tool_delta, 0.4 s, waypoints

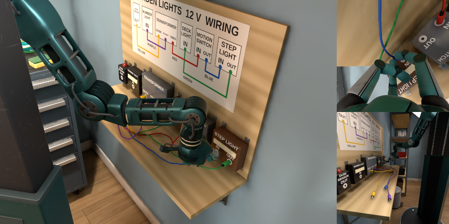R 138 626 674, 41 78 48, 51 -63 58, 21, tips 0 29 103, 12 7 149, -12 7 150. Base. Camera 690, 2 56 83, 100 -3 0

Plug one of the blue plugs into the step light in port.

R495515510500500500486t500500500i487492491m514492491 B500500500
